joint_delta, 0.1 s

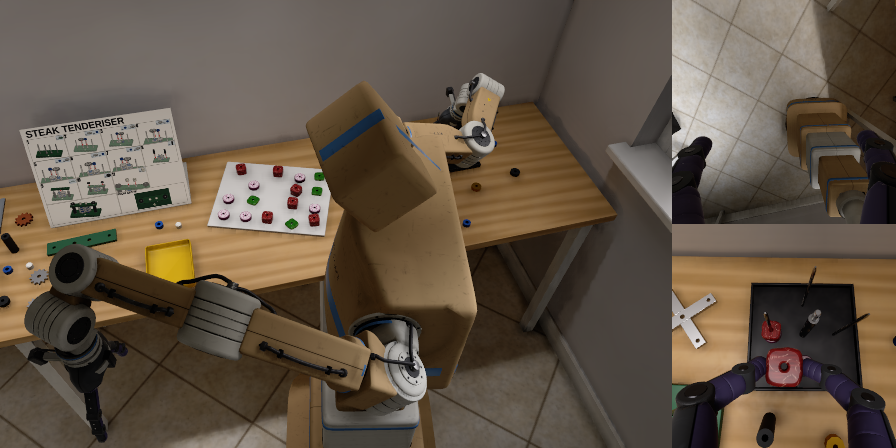R joints -67 12 105 70 -74 -15 150, -259 -700 158, 10 -46 -88, -98 -20 -1, 26, tips 0 -21 145, 0 21 146. L joints 130 1 -147 47 -84 65 -152, 481 256 421, 0 0 -100, 0 -100 0, 126, tips 0 75 146, 0 -74 147. Torso joints 591. Base. Camera 124 649 1336, -2 -64 -77, -100 2 1

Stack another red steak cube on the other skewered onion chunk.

R501529542404499472454485t500509497i500487496 L500500498500501502500500 B500500500
